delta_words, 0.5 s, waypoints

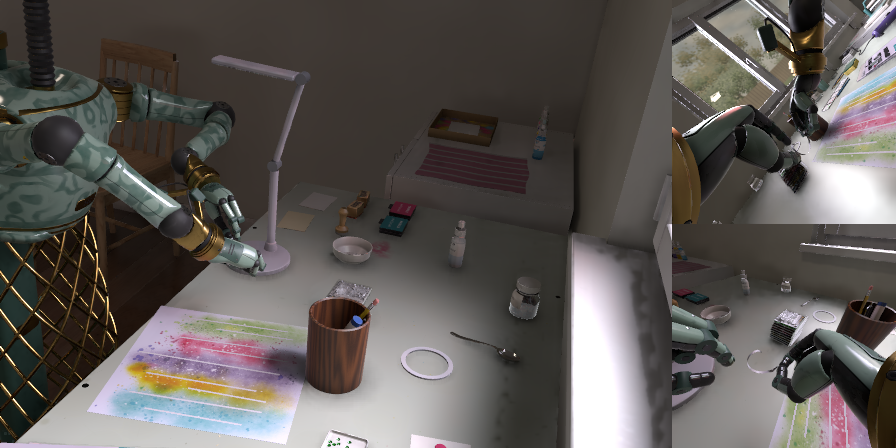R -113 628 1103, 4 77 63, 98 9 -18, 0, tips 15 36 90, 16 44 91, 6 38 53. L -145 591 1161, 43 81 -39, -52 58 63, 7, tips 13 -25 105, 13 -52 105, 5 -37 62. Camera 1478, 4 43 90, 100 -8 0

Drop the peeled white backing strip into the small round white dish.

R near 1 open 1t500504498i501496498m500500500 L right 6 down 16 near 10 tipnear 1 ccw 8 tipright 5 open 1t500500500i500500500m500500500
